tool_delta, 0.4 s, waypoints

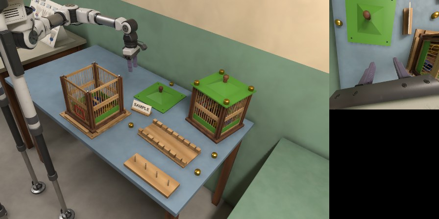R -125 721 1251, 7 99 -7, -33 -4 -94, 50. Base. Camera 889, 4 63 78, 100 -7 0

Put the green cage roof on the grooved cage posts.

R652472573505490479500 B500500500
